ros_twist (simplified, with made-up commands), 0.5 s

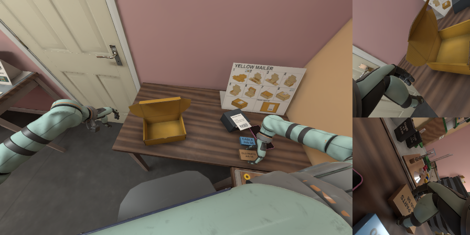R 187 -461 814, 11 32 -94, -95 32 0, 53, tips 13 7 105, 17 72 106, 3 72 105. L 464 196 975, 0 0 -100, -83 56 0, 38, tips 13 -14 104, 17 -64 106, 3 -65 105. Base. Head -14 52. Camera 87 -19 1453, 56 -15 -82, -24 -97 1

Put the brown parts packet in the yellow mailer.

right_twist: {linear: {x: 0.005, y: 0.025, z: 0.084}, angular: {x: 0.00, y: -0.01, z: -0.10}}
right_gripper: {position: 0.038}
right_thumb: {thumb_x: 0.000, thumb_y: 0.000, thumb_z: 0.000}
right_index: {index_x: 0.000, index_y: 0.000, index_z: 0.000}
right_middle: {middle_x: 0.000, middle_y: 0.000, middle_z: 0.000}
left_twist: {linear: {x: 0.000, y: -0.001, z: 0.000}, angular: {x: 0.00, y: 0.00, z: 0.00}}
left_gripper: {position: 0.038}
left_thumb: {thumb_x: 0.000, thumb_y: 0.000, thumb_z: 0.000}
left_index: {index_x: 0.000, index_y: 0.000, index_z: 0.000}
left_middle: {middle_x: 0.000, middle_y: 0.000, middle_z: 0.000}
cmd_vel: {linear: {x: 0.000, y: 0.000}, angular: {z: 0.000}}
head: {pan: 0.00, tilt: 0.00}
